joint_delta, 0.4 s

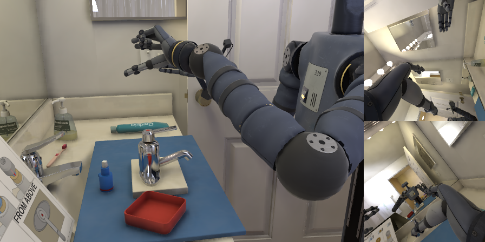R joints 6 15 18 141 43 -53 64, 493 -226 290, 62 78 -5, 75 -58 31, 96, tips 15 -12 123, 21 106 124, 4 106 125, -13 107 122, -28 104 102. L joints 73 46 -60 119 29 -26 -3, 589 40 352, 94 -26 -23, 12 86 -49, 96, tips 15 12 123, 23 -106 124, 6 -106 125, -10 -40 66, -21 -39 60. Torso joints 621. Base. Camera 493 870 453, -2 -95 -31, -100 3 -1

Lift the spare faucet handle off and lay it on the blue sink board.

R499499500501499500500500 L611378468402644257537500t500500500l500500500 B500500500
